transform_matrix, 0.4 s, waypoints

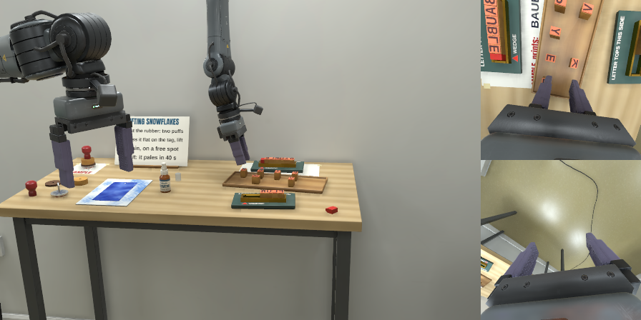R 459 -66 267, 1 1 -100, 16 -99 -1, 94. L 19 532 73, 21 16 -96, 63 -78 1, 36. Base. Camera 1224 -326 507, -78 55 -28, 58 81 -3
right matrix: 0.988 0.156 0.007 0.459 0.156 -0.988 0.011 -0.066 0.008 -0.010 -1.000 0.267; gripper: 0.094
left matrix: 0.747 0.631 0.211 0.019 0.609 -0.776 0.164 0.532 0.268 0.006 -0.964 0.073; gripper: 0.036
base: 0.000 0.000 0.000

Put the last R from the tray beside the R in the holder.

right matrix: 0.988 0.156 0.008 0.459 0.156 -0.988 0.010 -0.066 0.009 -0.009 -1.000 0.267
left matrix: 0.754 0.605 0.256 -0.013 0.573 -0.796 0.195 0.545 0.321 0.000 -0.947 0.058
